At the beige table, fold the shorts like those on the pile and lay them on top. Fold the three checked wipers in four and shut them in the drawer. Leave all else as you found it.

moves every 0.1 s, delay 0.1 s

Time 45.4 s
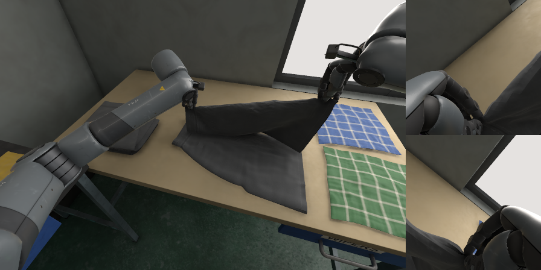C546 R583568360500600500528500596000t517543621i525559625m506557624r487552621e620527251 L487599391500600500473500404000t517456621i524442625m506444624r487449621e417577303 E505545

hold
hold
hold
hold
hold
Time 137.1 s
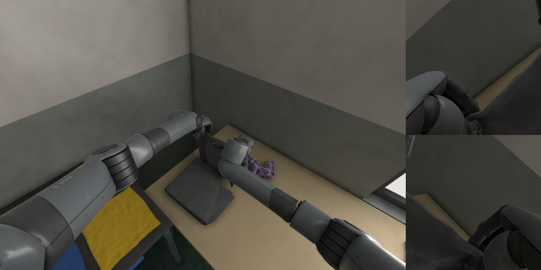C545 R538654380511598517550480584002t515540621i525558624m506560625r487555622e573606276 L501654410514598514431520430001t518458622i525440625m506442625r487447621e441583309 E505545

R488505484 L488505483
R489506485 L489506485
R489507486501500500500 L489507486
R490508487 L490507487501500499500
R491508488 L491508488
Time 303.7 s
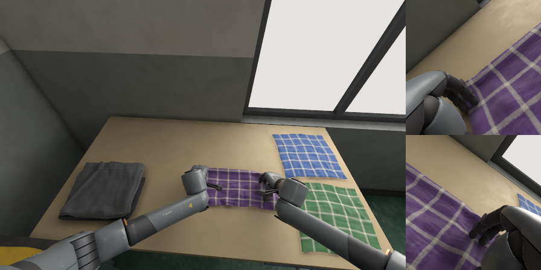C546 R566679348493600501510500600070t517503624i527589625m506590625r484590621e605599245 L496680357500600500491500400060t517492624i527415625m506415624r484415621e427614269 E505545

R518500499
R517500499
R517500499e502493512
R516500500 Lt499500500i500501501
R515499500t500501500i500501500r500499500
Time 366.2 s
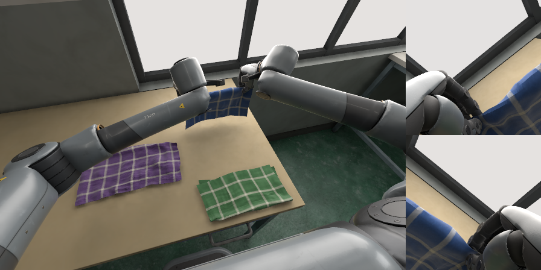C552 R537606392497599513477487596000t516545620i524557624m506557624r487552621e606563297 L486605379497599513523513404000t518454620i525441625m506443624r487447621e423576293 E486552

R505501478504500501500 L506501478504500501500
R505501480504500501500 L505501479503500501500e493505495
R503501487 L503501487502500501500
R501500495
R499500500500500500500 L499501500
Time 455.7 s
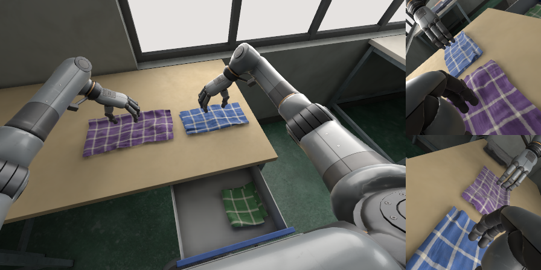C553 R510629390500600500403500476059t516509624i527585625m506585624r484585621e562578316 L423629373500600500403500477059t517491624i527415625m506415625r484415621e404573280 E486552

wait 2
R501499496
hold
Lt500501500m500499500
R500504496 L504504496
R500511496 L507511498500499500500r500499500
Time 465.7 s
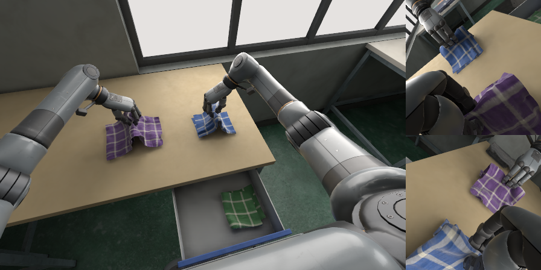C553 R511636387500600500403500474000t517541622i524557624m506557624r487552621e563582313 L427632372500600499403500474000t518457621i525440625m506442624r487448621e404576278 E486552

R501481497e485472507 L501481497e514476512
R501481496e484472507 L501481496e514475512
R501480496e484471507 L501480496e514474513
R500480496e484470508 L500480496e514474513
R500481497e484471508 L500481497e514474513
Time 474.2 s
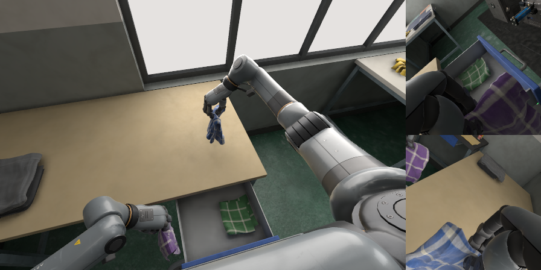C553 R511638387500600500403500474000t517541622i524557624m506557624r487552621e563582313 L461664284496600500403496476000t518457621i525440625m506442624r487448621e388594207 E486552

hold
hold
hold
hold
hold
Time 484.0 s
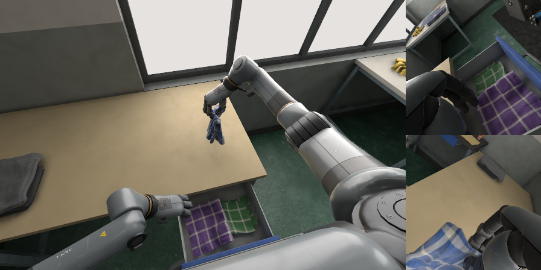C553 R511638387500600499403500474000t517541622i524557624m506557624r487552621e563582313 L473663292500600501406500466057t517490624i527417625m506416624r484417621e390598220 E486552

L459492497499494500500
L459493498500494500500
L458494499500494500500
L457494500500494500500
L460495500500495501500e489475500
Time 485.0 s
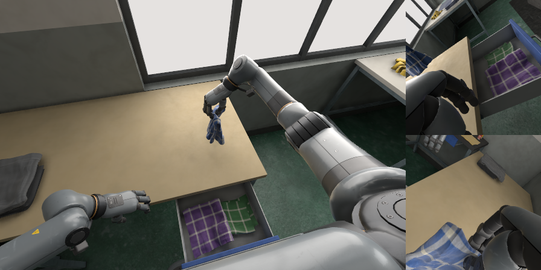C553 R511638387500600499403500474000t517541622i524557624m506557624r487552621e563582313 L441656293500600501412500452057t517490624i527417625m506416624r484417621e376573210 E486552

hold
hold
hold
hold
hold
R498500480 L485499497500497500500
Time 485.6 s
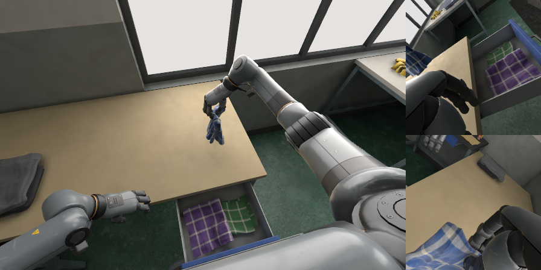C553 R511638387500600500403500474000t517541622i524557624m506557624r487552621e563582313 L441656292500600501412500452057t517490624i527417625m506416624r484417621e376573210 E486552

R494502463 L471497495500495500500
R493503455 L465495493500494500500
R491502455 L467495492500493500500
R490502455 L468496494500493500500
R489503456500500500500 L469497494500494501500
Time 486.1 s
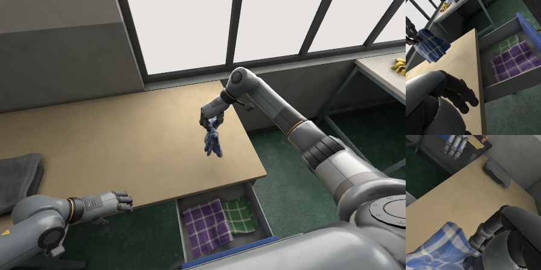C553 R507639369500600500403500475000t517541622i524557624m506557624r487552621e574592303 L426654291500600500417500444057t517490624i527416625m506416624r484416621e373561207 E486552

R488504457e504514485 L470496495500494501500
R487504457e501513486 L472497495500494500500
R485503457e500511487 L474497495500494500500
R484503457500501501500 L475497495500494501500
R482504456 L476497495500493501500
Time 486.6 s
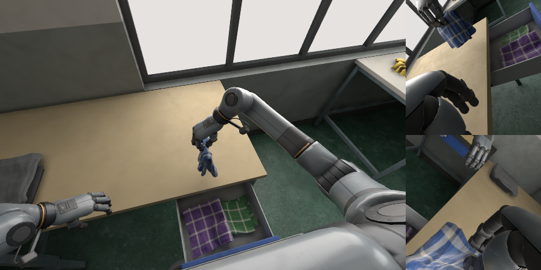C553 R500640346500600501403501475000t517541622i524557624m506557624r487552621e582599291 L411652289500600501424500435057t517490624i527416625m506416624r484416621e372547206 E486552

R481505455 L478497496500492500500
R480504455 L479497496500492500500
R479505456 L482498496500492500500
R478505457 L488498497
R478505458500501500500
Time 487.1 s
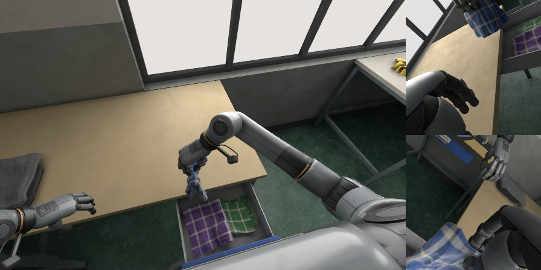C553 R489643323500600501403500476000t517541622i524557624m506557624r487552621e584604282 L401650288499600501434500425057t517490624i527416625m506416624r484416621e373539206 E486552

R478506460
R477507462
R475509462e480512495
R474512463
R473515464
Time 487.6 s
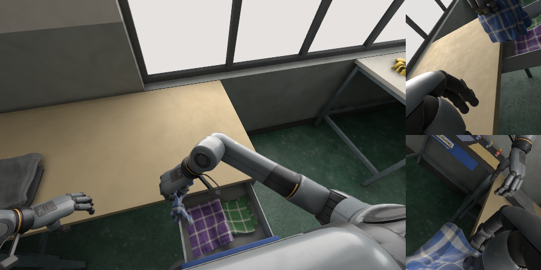C553 R475647302500600501403500477000t517541622i524557624m506557624r487552621e580609276 L400650288499600500434500425057t517490624i527416625m506416624r484416621e373538206 E486552

R473517466
R478520471
R484523477
R491526484499500502500
R496529489499500503500
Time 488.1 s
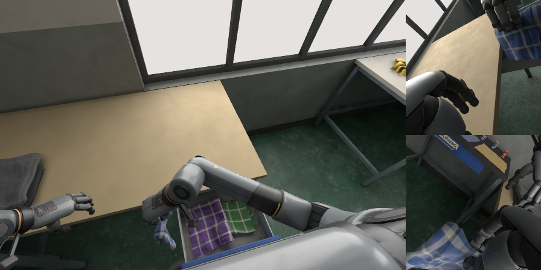C553 R464657288500600501403500477000t517541622i524557624m506557624r487552621e572615271 L400650288499600500434500425057t517490624i527416625m506416624r484416621e373538206 E486552

R499535493499500504500
R500535495500500504500
R501523497
hold
R500501499
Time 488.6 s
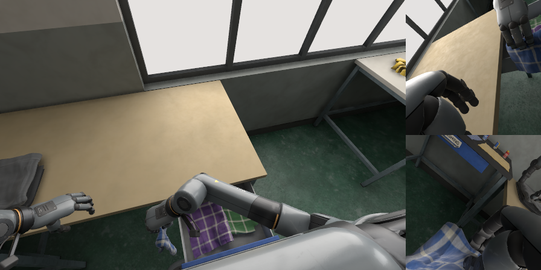C553 R463671286495600500403495477000t517541622i524557624m506557624r487552621e571616265 L400650288499600500434500425057t517490624i527416625m506416624r484416621e373538206 E486552

hold
hold
hold
L500499497
R501500498
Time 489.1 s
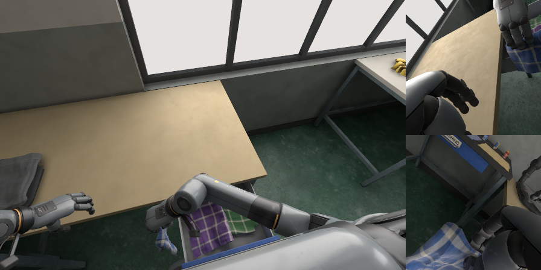C553 R463671285495600500403495477000t517541622i524557624m506557624r487552621e571616265 L400650288499600500434500425057t517490624i527416625m506416624r484416621e373538206 E486552

hold
hold
hold
hold
R511506502499500503500
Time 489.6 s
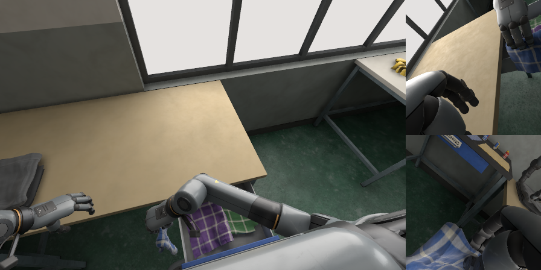C553 R463671285495600500403495477000t517541622i524557624m506557624r487552621e572616265 L400650288499600500434500425057t517490624i527416625m506416624r484416621e373538206 E486552

R522512504498500506500
R528514505499500506500
R527511506499500505500
R525510505499500504500
R524511505499500504500
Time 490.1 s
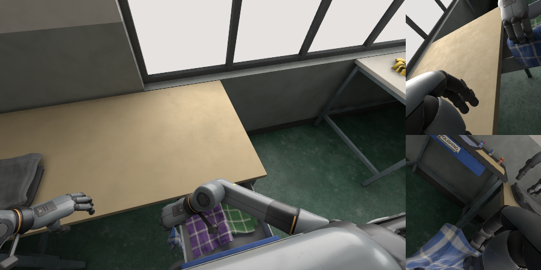C553 R473676288486599497404486477000t517541622i524557624m506557624r487552621e580614261 L400650288499600500434500425057t517490624i527416625m506416624r484416621e373538206 E486552

R524512505499501504500
R525513505499501504500
R526514505499500505500
R526515505499500505500
R525516505499500504500
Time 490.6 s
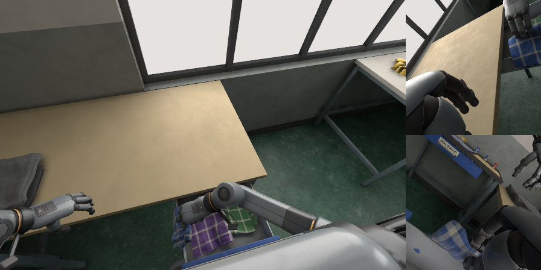C553 R487683291477597495405477478000t517541622i524557624m506557624r487552621e587612255 L400650288499600500434500425057t517490624i527416625m506416624r484416621e373538206 E486552

R524516504500500504500
R515511502
hold
hold
R500500499
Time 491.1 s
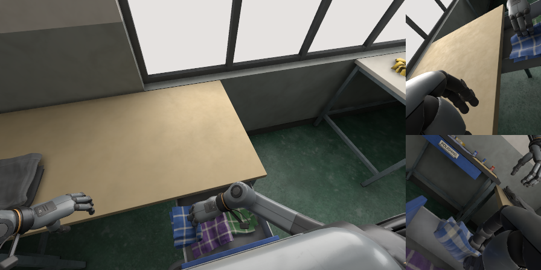C553 R494688293473596495406472478000t517541622i524557624m506557624r487552621e589611250 L400650288499600500434500425057t517490624i527416625m506416624r484416621e373538206 E486552

hold
hold
hold
R513505503499498501500
R524510506499497503500
R526513507499497504500
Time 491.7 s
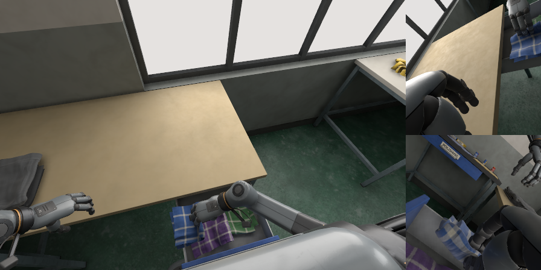C553 R498689294472596494407471476000t517541622i524557624m506557624r487552621e590611251 L400650288499600500434500425057t517490624i527416625m506416624r484416621e373538206 E486552

R522514505499496503500
R516514505500496502500
R512515503500497501500
R509515503500497501500
R508515502500496501500
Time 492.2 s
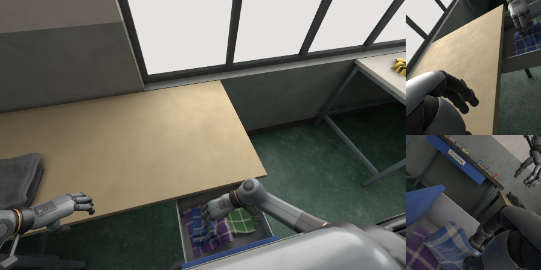C553 R507697297468594490411466470000t518541622i524557624m506557624r487552621e588612253 L400650288499600500434500425057t517490624i527416625m506416624r484416621e373538206 E486552

R508515502500497500500
R508514501
R507513501500499500500
R506512501500499500500
R505511501
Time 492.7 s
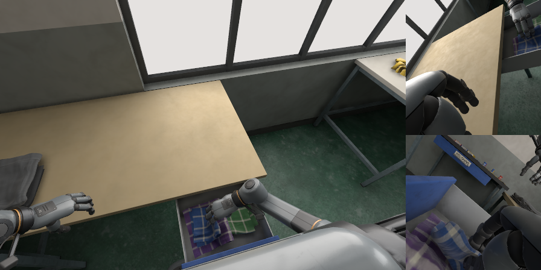C553 R511703298467594489412465467000t518541622i524557624m506557624r487552621e584613255 L400650288499600500434500425057t517490624i527416625m506416624r484416621e373538206 E486552

R505510500
R503506499t503522490
hold
hold
R500500499501500498500
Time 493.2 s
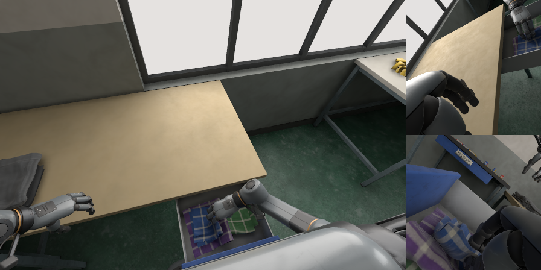C553 R512706299468594489412466467000t518541622i524557625m506557624r487552621e582614257 L400650288499600500434500425057t517490624i527416625m506416624r484416621e373538206 E486552

R500500499502500495500t502515494i499488496m500495498r500502500
R500499499502500494500t500501500i500498499m500501500r499507500
R500499498502500495500t499493502i500502500m500503501r499507500
R500499498502500495500t499486502i501509500m500509501r499507499
R500499499502500495500t499491501i500504500m500503500r500503500
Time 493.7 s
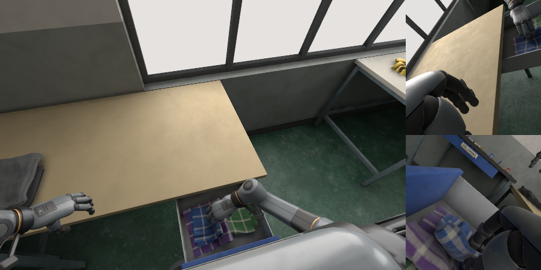C553 R512706299476597492409474466005t517538623i525558624m506559625r486558621e585613257 L400650288499600500434500425057t517490624i527416625m506416624r484416621e373538206 E486552

R500498499502500495500t500492500i501506500m500506500r499507500
R501498499503500494500t500499500i500501500m500501500r500504501
R504498500503500493500t500494500i501506500m500507500r499508500
R508497501503500492500t500498500i500502500m500502500r500503500
R512496503503500492500t500494500i501506500m500505500r499506500
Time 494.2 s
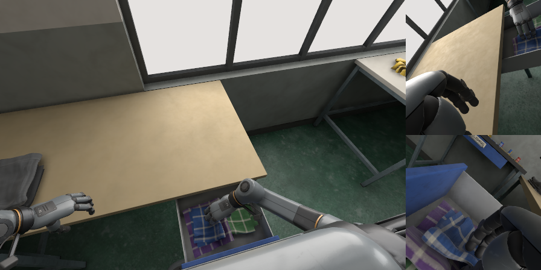C553 R513705299487599496407487466024t516527624i525567625m506567625r486567621e588611258 L400650288499600500434500425057t517490624i527416625m506416624r484416621e373538206 E486552

R512494503503500492500t500498500i500502500m500502500r500502500e504495510
R509491502502501495500t500494500i501505500m500505500r500505500
R507489501t500498500i500502500m500502500r500502500
R505485500500502500500t500494500i501506500m500505500r499506500
R505482500500503500500t500498500i500502500m500502500r500502500
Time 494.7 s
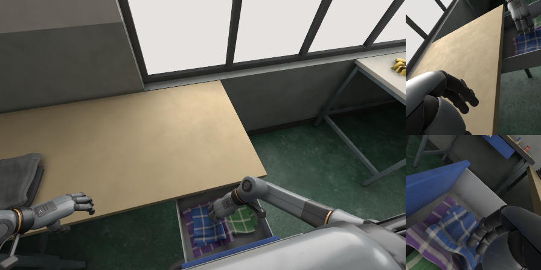C553 R519700301497600500406497466034t516522624i526572625m506572625r485572621e594607259 L400650288499600500434500425057t517490624i527416625m506416624r484416621e373538206 E486552

R508476500500505501500t500495500i500504500m500505500r500504500
R511471501499507502500t500498500i500501500m500502500r500501500
R515466501499507502500t500496500i500504500m500504500r500504500
R517463501499507502500t501498500i500502500m500502500r500502500
R520464502499508503500t501497500i500504500m500503500r500504500
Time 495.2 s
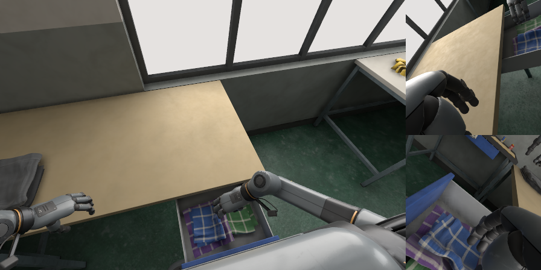C553 R524684302494600500403494477045t516516624i526577625m506578625r485578621e604599255 L400650288499600500434500425057t517490624i527416625m506416624r484416621e373538206 E486552

R521468502499509503500i500502500r500502500
R523474502500511503500t500498500
R525479503500514503500
R528483503500516504500e507489479
R530485503500516504500
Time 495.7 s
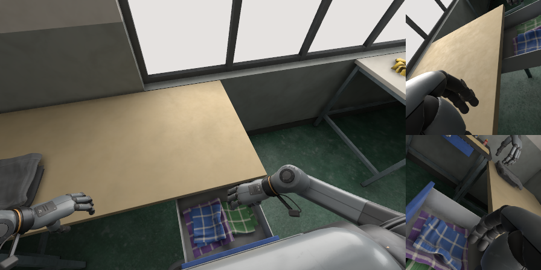C553 R536669304489599501401489497049t517514624i527579625m506580625r484580621e614586246 L400650288499600500434500425057t517490624i527416625m506416624r484416621e373538206 E486552

R532488503500516504500
R532491503501514504500
R521496501501509502500
R508500500
hold
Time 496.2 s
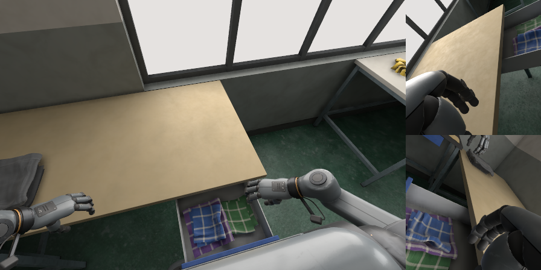C553 R549664306483599504403483520050t517514624i527579625m506580625r484580621e616580231 L400650288499600500434500425057t517490624i527416625m506416624r484416621e373538206 E486552

L499500498
hold
hold
hold
R500501498
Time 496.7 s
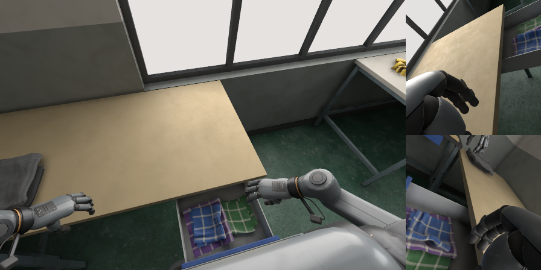C553 R549664306484599504403483520050t517514624i527579625m506580625r484580621e616580231 L400650288499600500434500425057t517490624i527416625m506416624r484416621e373538206 E486552

hold
R500501498
R500501498500500501500
hold
R495504497500498498500t500501500m500499500
R484511494500493495500
R475516492500489493500i500499500r500499500
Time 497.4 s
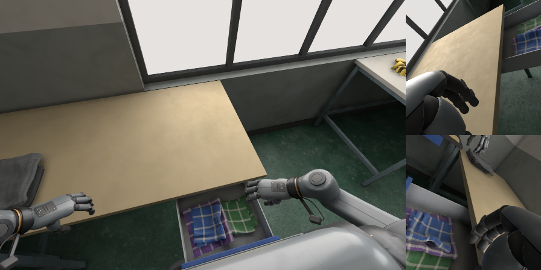C553 R548665305484599504403484519049t517514624i527579625m506580625r484580621e616580232 L400650288499600500434500425057t517490624i527416625m506416624r484416621e373538206 E486552

R472518492500488493500
R473517492500488493500t500503500m500499500r500498500e491520537
R473517492500488493500t500507500i500497500m500498500e487522536
R473517492500489492500t500501500i500499500m500499500e484523535
R473517491500489492500t500504500i500496500m500497500r500499500
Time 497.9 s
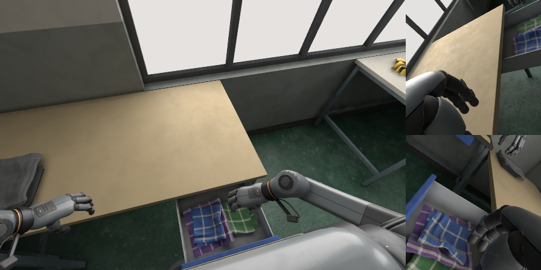C553 R534674302497600502400497497045t517517624i526578625m506578625r485578621e614586247 L400650288499600500434500425057t517490624i527416625m506416624r484416621e373538206 E486552

R476520492500490493500t500498500i500499500m500499500
R482524494500492493500
R485526494501494494500t500498500r500499500
R486527495502494494500
R487527495502494493500
